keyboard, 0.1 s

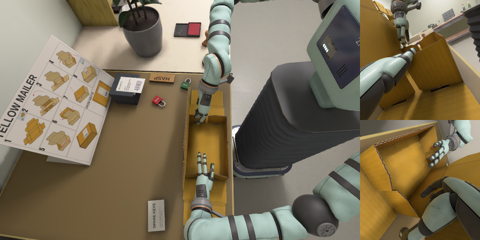R 24 596 319, -34 92 19, -12 15 -98, 44, tips 13 0 101, 13 77 101, 5 37 62. L 56 673 94, 28 86 43, 21 39 -90, 24, tips 46 -88 62, 22 -121 81, 4 -128 86. Base. Camera 680, -6 90 44, 100 7 0

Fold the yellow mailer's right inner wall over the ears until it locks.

R> d6 r4 w6 k3 l3 x9 thumb 0 5 1 index 1 -5 0 L> w1
